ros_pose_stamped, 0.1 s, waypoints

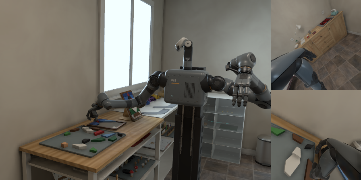R 278 -660 82, 1 0 -100, -26 -96 0, 17, tips 17 23 108, 26 69 109, 6 44 75, -13 40 67. L 479 371 397, 0 0 -100, -100 0 0, 96, tips 17 13 122, 29 -106 123, 6 -107 125, -18 -107 121. Base. Camera 1663 438 603, -87 -46 -15, -47 88 3
right_pose: {position: {x: 0.2778, y: -0.6603, z: 0.0816}, orientation: {x: -0.991, y: 0.133, z: -0.003, w: 0.001}}
right_gripper: {position: 0.0170}
right_thumb: {thumb_x: 0.0174, thumb_y: 0.0232, thumb_z: 0.1079}
right_index: {index_x: 0.0260, index_y: 0.0693, index_z: 0.1093}
right_middle: {middle_x: 0.0056, middle_y: 0.0439, middle_z: 0.0749}
right_ring: {ring_x: -0.0131, ring_y: 0.0403, ring_z: 0.0666}
left_pose: {position: {x: 0.4792, y: 0.3709, z: 0.3975}, orientation: {x: 0.707, y: -0.707, z: 0.000, w: 0.000}}
left_gripper: {position: 0.0960}
left_thumb: {thumb_x: 0.0169, thumb_y: 0.0127, thumb_z: 0.1219}
left_index: {index_x: 0.0291, index_y: -0.1060, index_z: 0.1235}
left_middle: {middle_x: 0.0056, middle_y: -0.1069, middle_z: 0.1246}
left_ring: {ring_x: -0.0180, ring_y: -0.1070, ring_z: 0.1210}
base: {forward: 0.0000, left: 0.0000, turn_left: 0.000}

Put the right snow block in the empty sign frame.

right_pose: {position: {x: 0.3086, y: -0.6651, z: 0.0775}, orientation: {x: -0.987, y: 0.163, z: -0.003, w: 0.000}}
right_gripper: {position: 0.0178}
right_thumb: {thumb_x: 0.0175, thumb_y: 0.0224, thumb_z: 0.1079}
right_index: {index_x: 0.0264, index_y: 0.0697, index_z: 0.1093}
right_middle: {middle_x: 0.0056, middle_y: 0.0434, middle_z: 0.0745}
right_ring: {ring_x: -0.0134, ring_y: 0.0400, ring_z: 0.0663}
left_pose: {position: {x: 0.4797, y: 0.3712, z: 0.3970}, orientation: {x: 0.707, y: -0.707, z: 0.000, w: 0.000}}
base: {forward: 0.0000, left: -0.0001, turn_left: 0.000}
